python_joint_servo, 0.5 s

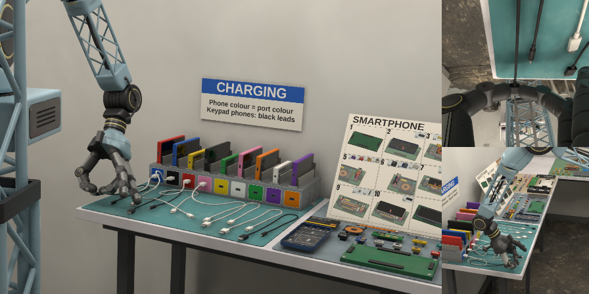R joints -7 62 -18 96 20 59 84, 589 -58 38, -53 8 -84, -27 -96 8, 8, tips 0 -18 158, 30 105 172, 0 14 160, -30 98 175. Torso joints 644. Camera -938 -542 495, 97 10 -20, 12 -99 5
arm.servo_j([-0.118, 1.080, -0.322, 1.676, 0.351, 1.030, 1.469])
arm.gripper.move(0.008)
arm.move_thumb(0.000, -0.018, 0.158)
arm.move_index(0.030, 0.105, 0.172)
arm.move_middle(0.000, 0.014, 0.160)
arm.move_ring(-0.030, 0.098, 0.175)
torso.move(0.644)

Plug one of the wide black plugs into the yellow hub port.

arm.servo_j([-0.020, 0.977, -0.263, 1.727, 0.261, 0.949, 1.147])
arm.gripper.move(0.000)
arm.move_thumb(0.000, -0.004, 0.150)
arm.move_index(0.030, 0.103, 0.172)
arm.move_middle(0.000, -0.007, 0.147)
arm.move_ring(-0.030, 0.096, 0.175)
